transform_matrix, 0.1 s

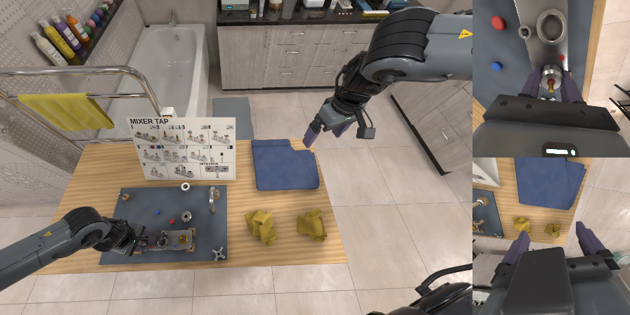R 421 -372 1204, 0 0 -100, 0 -100 0, 94. L 395 286 898, 0 0 -100, -80 59 0, 40. Base. Camera 221 -23 1636, 45 -17 -87, -35 -94 0
right matrix: 1.000 0.000 0.000 0.421 0.000 -1.000 0.000 -0.372 0.000 0.000 -1.000 1.204; gripper: 0.094
left matrix: -0.594 -0.804 -0.001 0.395 -0.804 0.594 0.002 0.286 -0.001 0.002 -1.000 0.898; gripper: 0.040
base: 0.000 0.000 0.000

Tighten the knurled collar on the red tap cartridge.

left matrix: -0.593 -0.805 -0.001 0.395 -0.805 0.593 0.002 0.286 -0.001 0.002 -1.000 0.898; gripper: 0.030
